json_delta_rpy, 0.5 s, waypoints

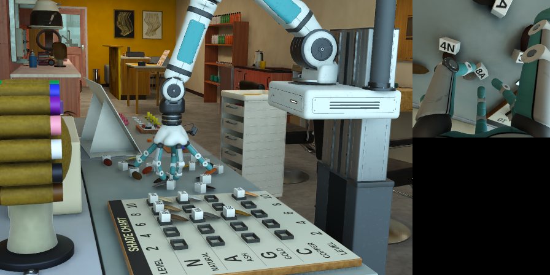R 494 3 48, 0 0 -100, 28 96 0, 46, tips 0 -31 146, 113 -37 129, 18 25 146, -18 25 147, -113 -37 129. Base. Camera 684 1479 433, -19 -96 -18, -98 19 2

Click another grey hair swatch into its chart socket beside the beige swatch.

{"arm": {"position": {"x": 0.1, "y": -0.6, "z": -20.2}, "rotation": {"roll": 0.0, "pitch": 0.0, "yaw": -3.1}, "grip": 0.18, "thumb": {"thumb_x": 0.0, "thumb_y": 10.2, "thumb_z": 0.1}, "index": {"index_x": 0.3, "index_y": -0.1, "index_z": -0.4}, "middle": {"middle_x": -4.9, "middle_y": -6.8, "middle_z": 0.1}, "ring": {"ring_x": 6.0, "ring_y": -8.4, "ring_z": 0.1}, "little": {"little_x": -0.1, "little_y": -0.1, "little_z": 0.3}}}
